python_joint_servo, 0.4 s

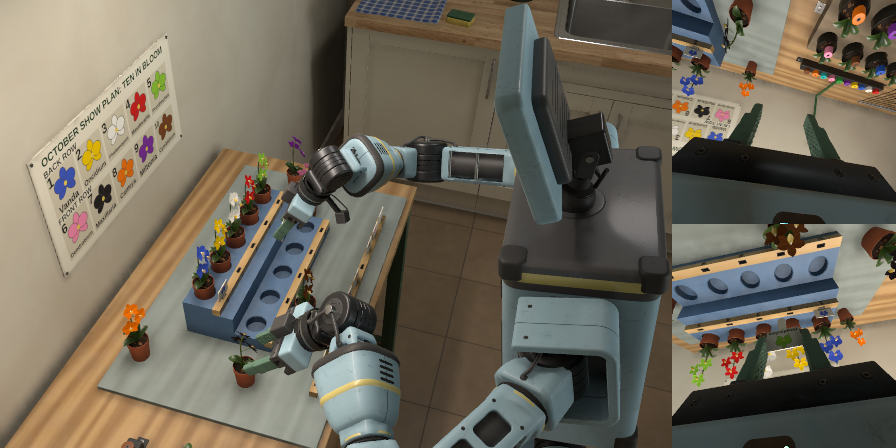R joints 79 19 -58 91 43 -96 52, 584 -89 1083, 50 3 -86, -6 100 0, 46. L joints 84 64 -67 131 45 -82 68, 491 287 1131, 75 5 -66, -7 100 0, 59. Torso joints 507. Base. Camera 155 993 2124, 20 -72 -66, -96 -29 2
right.servo_j([1.381, 0.328, -1.012, 1.593, 0.754, -1.678, 0.904])
right.gripper.move(0.046)
left.servo_j([1.460, 1.114, -1.170, 2.278, 0.783, -1.430, 1.185])
left.gripper.move(0.059)
torso.move(0.507)
base.move(0.000, 0.000, 0.000)

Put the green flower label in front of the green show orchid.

right.servo_j([1.373, 0.473, -0.940, 1.511, 0.807, -1.583, 0.716])
right.gripper.move(0.043)
